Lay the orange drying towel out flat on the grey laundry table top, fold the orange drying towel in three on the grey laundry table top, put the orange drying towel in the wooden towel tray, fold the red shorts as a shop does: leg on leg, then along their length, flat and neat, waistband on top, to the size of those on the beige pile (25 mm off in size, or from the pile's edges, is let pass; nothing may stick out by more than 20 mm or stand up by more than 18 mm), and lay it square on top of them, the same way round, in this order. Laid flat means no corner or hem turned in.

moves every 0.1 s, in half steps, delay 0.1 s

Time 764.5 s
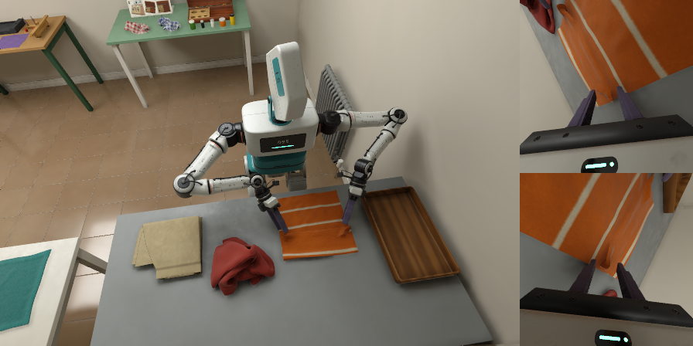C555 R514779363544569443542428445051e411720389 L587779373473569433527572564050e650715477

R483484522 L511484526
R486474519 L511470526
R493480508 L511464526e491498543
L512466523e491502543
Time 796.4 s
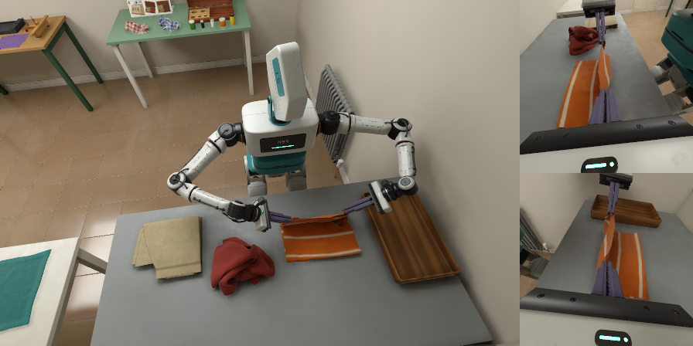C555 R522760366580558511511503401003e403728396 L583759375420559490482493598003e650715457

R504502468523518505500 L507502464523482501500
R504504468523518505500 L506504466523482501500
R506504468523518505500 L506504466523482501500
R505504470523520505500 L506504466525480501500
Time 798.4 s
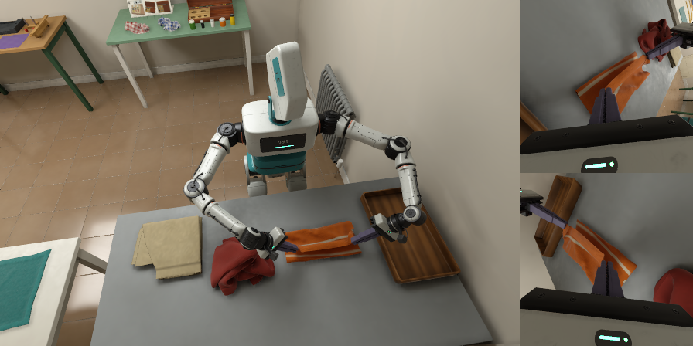C555 R527771337566574509436562454003e426720381 L589771345434575491426437524003e637712426

R502522488510516514500 L502522488516484490500
R501522490510516514500 L502524488514484490500e486490479
R500522492510516514500 L501524490514484490500e486488483
R502524494508516513500 L502524492512484489500
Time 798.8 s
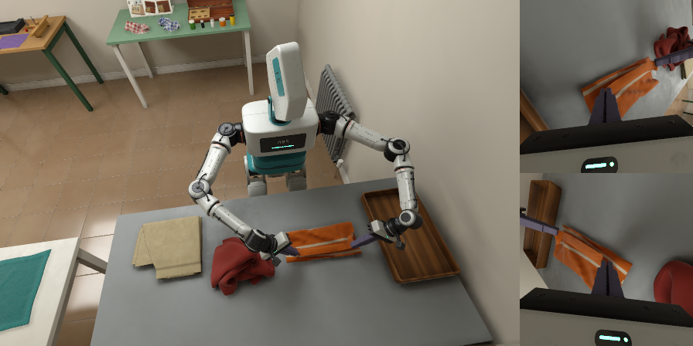C555 R528776335559580508425559469003e431719380 L589776342441580492419441507003e635711422

R502526494508516515500 L502528494512484487500
R501526496508516513500 L501530496512484489500
R499526497508516513500e521488494 L501528498511484491500
R498516499506510508500 L500518500506490494500
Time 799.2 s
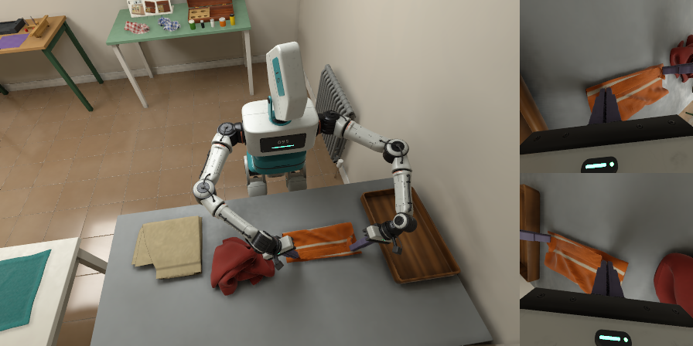C555 R528782334552585507416552482003e435717378 L589782341448585493415448492003e632710419

R501504498501504503500
R500500500
hold
hold
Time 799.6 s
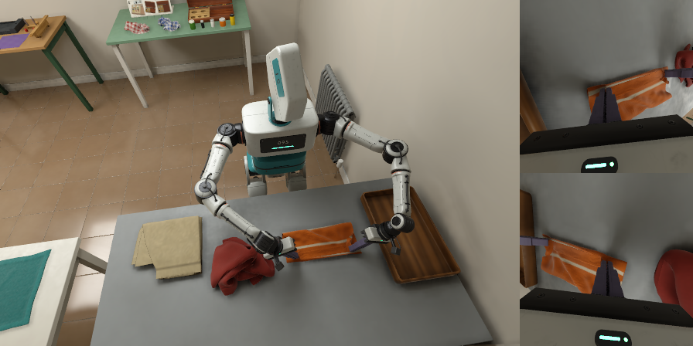C555 R528783334550586506415550486003e437716378 L589783341450587493414450488003e632710419

R502496494 L502498494
R504494489 L502494488
R504492487 L500492485
R504492487 L502492488e490492486
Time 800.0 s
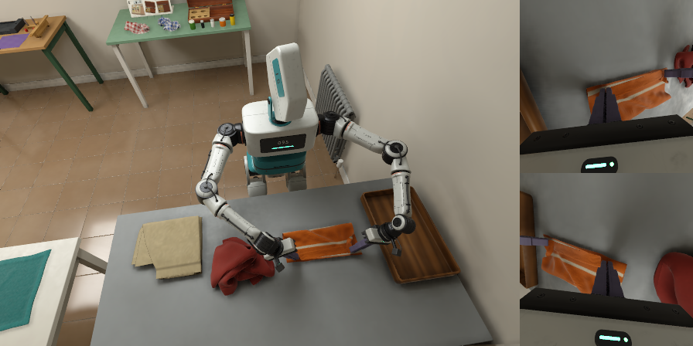C555 R528782332550587506415550486003e439716377 L589782339450586493414450489003e630710417

R504498489 L501498490
R502506492 L501506490
R500510494 L500510492
R500506492 L500508494
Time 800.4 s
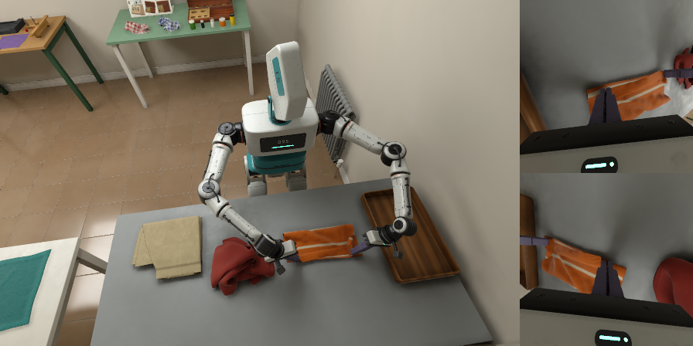C555 R529783330550586506415550486003e441716377 L590783337450586493414450489003e629710415

R501504496 L500504494
hold
L500500500
hold
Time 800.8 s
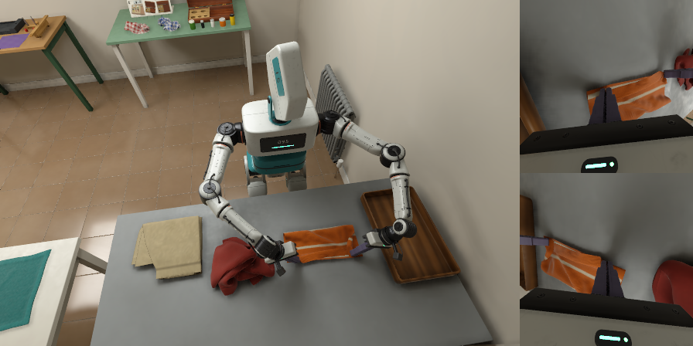C555 R529783329550586506415550486003e441716377 L589783336450586493414450489003e628710414

hold
R496490511494490494500 L499492510492510504500
R495480522487480489500 L497482522485520508500
R494476527483478486500 L496476526481524509500
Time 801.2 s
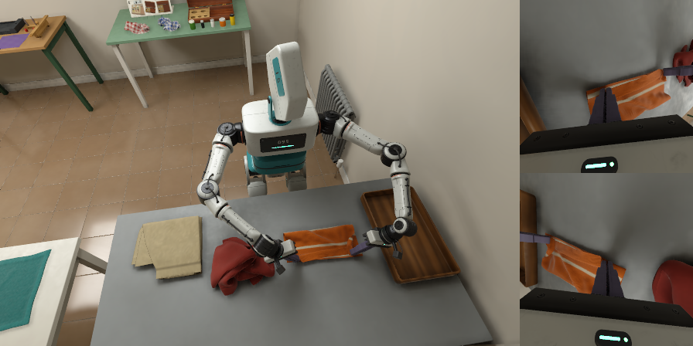C555 R528781332553585506418553477003e437717378 L589782338447585492415447498003e631710417

R495478528485476487500 L496476526481524509500
R496478526485476487500 L496476526481524509500
R496476526485476487500 L496478526481524509500
R495476528483478486500 L496478526481524509500
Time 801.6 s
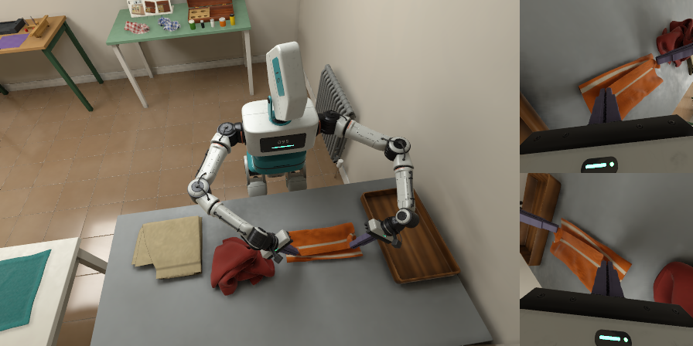C555 R527776338560580506430556457003e428718380 L588776344441580489420444521003e637711425

R495478528483478486500 L496478526481526509500
R494480527485476487500 L497476524481526509500
R496478526485476487500 L497476524481524509500e512498521
R496478526485476487500 L498478527481524509500
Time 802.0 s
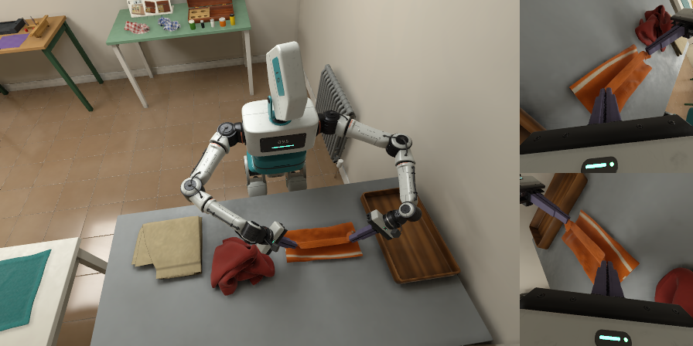C555 R526771344567574507445556438003e421720383 L588771349434574489430444544003e641712431

R495476528485476487500 L495478528481524509500
R495476528480476490500 L495478530477524505500
R495478530478476491500e477496512 L496478532474526502500
R495478530475476492500 L498476533475526500500
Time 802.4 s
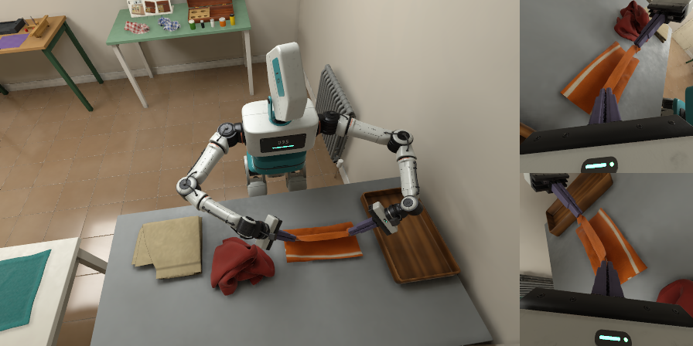C555 R526767349571570509460551424003e417722386 L587767355429570490441449563003e643713435

R495478530473476492500 L496478532475524500500
R495478528475476492500 L496478534473524500500
R495478528475474494500 L497478535473526500500
R497476530475474494500 L498478533475526500500
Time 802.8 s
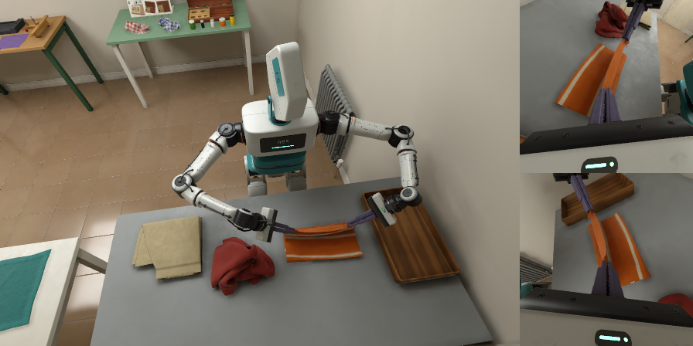C555 R525762355574567509478536409003e412722389 L586762362427568489455464582003e646713443

R495478530475476492500 L496478534474526502500
R495478528473476492500 L496476534472524502500
R495480530475474492500 L496478534473524500500
R494490532475476494500 L496492534475524499500
